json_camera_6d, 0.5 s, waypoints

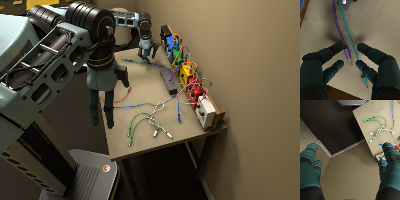R -97 2 570, 4 62 78, 23 -77 60, 112, tips 19 -66 131, 19 66 131, -19 66 131, -19 -66 131. L -10 -241 1253, 7 64 76, -66 60 -45, 23, tips 19 20 131, 19 -20 131, -19 -20 131, -19 19 131. Base. Camera 888, -4 -62 -78
{"right": {"position": [-0.097, 0.002, 0.570], "rotation": [-0.973, -0.155, 0.172, 0.229, -0.766, 0.601], "gripper": 0.112, "thumb": [0.019, -0.066, 0.131], "index": [0.019, 0.066, 0.131], "middle": [-0.019, 0.066, 0.131], "ring": [-0.019, -0.066, 0.131]}, "left": {"position": [-0.010, -0.241, 1.253], "rotation": [0.749, 0.471, -0.467, -0.659, 0.605, -0.448], "gripper": 0.023, "thumb": [0.019, 0.020, 0.131], "index": [0.019, -0.020, 0.131], "middle": [-0.019, -0.020, 0.131], "ring": [-0.019, 0.019, 0.131]}, "base": [0.000, 0.000, 0.000]}

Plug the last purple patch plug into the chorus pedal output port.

{"right": {"position": [-0.097, 0.002, 0.570], "rotation": [-0.973, -0.155, 0.172, 0.229, -0.766, 0.601], "gripper": 0.112, "thumb": [0.019, -0.066, 0.131], "index": [0.019, 0.066, 0.131], "middle": [-0.019, 0.066, 0.131], "ring": [-0.019, -0.066, 0.131]}, "left": {"position": [0.001, -0.247, 1.258], "rotation": [0.904, 0.275, -0.327, -0.419, 0.722, -0.551], "gripper": 0.023, "thumb": [0.019, 0.020, 0.132], "index": [0.019, -0.020, 0.131], "middle": [-0.019, -0.020, 0.131], "ring": [-0.019, 0.019, 0.131]}, "base": [0.000, 0.000, 0.000]}
